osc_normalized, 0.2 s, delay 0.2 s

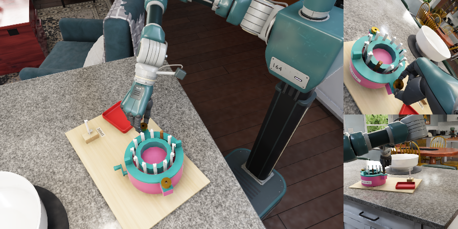R 551 -162 111, 2 4 -100, 91 42 4, 11, tips 14 29 124, 15 65 125, 7 44 66, -10 41 58, -21 39 53. Base. Camera 785 281 721, -41 -52 -75, -78 62 -1

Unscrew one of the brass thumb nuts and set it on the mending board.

[0.000, 0.000, 0.000, 0.000, 0.000, 0.000, 1.00, 0.000, 0.000, 0.000, 0.000, 0.000, 0.000, 0.000, 0.006, -0.005, 0.000, 0.006, -0.007, 0.000, 0.000, 0.000, 0.000, 0.000, 0.000]
